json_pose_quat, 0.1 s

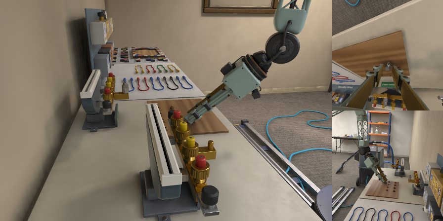R 901 -73 46, 63 -31 -71, 44 90 -1, 35. Base. Camera 1117 659 379, -15 -91 -39, -99 16 1
{"arm": {"position": [0.901, -0.073, 0.046], "rotation": [0.370, 0.206, 0.901, -0.089], "gripper": 0.035}, "base": [0.000, 0.000, 0.000]}

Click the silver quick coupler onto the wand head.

{"arm": {"position": [0.904, -0.074, 0.038], "rotation": [0.371, 0.206, 0.901, -0.088]}}
